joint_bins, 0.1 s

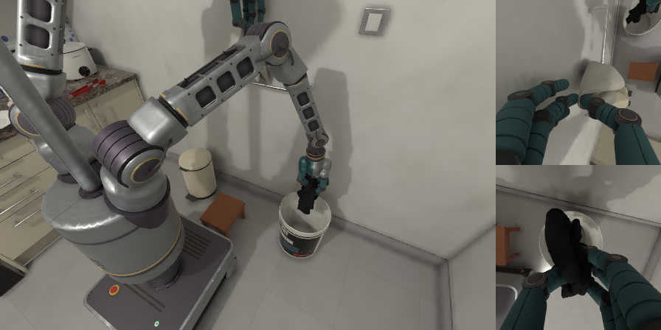R joints 11 60 -34 91 31 19 24, 650 -560 581, 10 -8 -99, 19 -98 9, 0, tips 0 -9 229, 37 -6 229, 0 19 238, -37 -6 229. L joints -43 35 -11 70 -28 64 39, 802 -117 1276, 47 0 -88, -88 0 -47, 0, tips 0 17 227, 37 -33 234, 0 -9 236, -37 -33 235. Torso joints 9. Camera -192 -674 1507, 62 37 -69, 49 -87 -4

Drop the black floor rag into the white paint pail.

131 130 129 125 128 127 127 0 128 128 128 128 128 128 128 128 128 128 128 128 127 126 127 136 127 123 131 0 128 128 128 128 128 128 128 128 128 128 128 128 128
